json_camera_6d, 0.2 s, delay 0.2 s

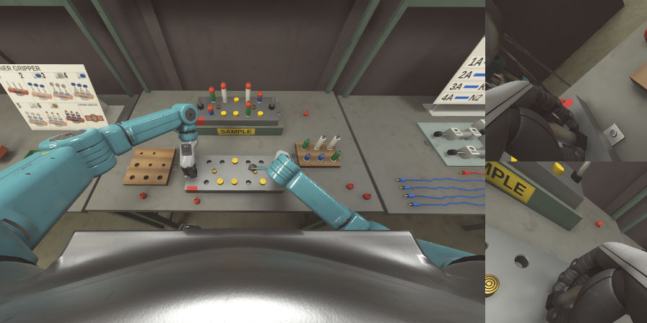R 135 33 650, -1 50 86, 41 -79 46, 18, tips 15 29 124, 25 61 125, 6 63 125. L -199 31 651, 1 50 87, -6 -87 50, 18, tips 14 -29 124, 25 -63 125, 5 -62 125. Base. Head 0 60. Camera 636, 0 -50 -87
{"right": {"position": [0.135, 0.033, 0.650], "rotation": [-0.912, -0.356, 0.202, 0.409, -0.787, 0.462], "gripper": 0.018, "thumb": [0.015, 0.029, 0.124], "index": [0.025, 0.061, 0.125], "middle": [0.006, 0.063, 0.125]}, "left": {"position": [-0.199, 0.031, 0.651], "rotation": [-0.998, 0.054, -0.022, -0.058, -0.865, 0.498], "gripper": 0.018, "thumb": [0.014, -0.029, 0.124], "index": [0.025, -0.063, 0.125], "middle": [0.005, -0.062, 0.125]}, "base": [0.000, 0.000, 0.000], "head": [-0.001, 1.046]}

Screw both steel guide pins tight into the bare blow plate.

{"right": {"position": [0.135, 0.033, 0.649], "rotation": [-0.459, -0.768, 0.447, 0.888, -0.397, 0.230], "gripper": 0.003, "thumb": [0.018, 0.054, 0.115], "index": [0.022, 0.048, 0.120], "middle": [0.006, 0.053, 0.120]}, "left": {"position": [-0.200, 0.030, 0.650], "rotation": [-0.821, -0.494, 0.285, 0.571, -0.712, 0.408], "gripper": 0.003, "thumb": [0.018, -0.053, 0.115], "index": [0.022, -0.050, 0.120], "middle": [0.005, -0.051, 0.120]}, "base": [0.000, 0.000, 0.000], "head": [-0.001, 1.046]}
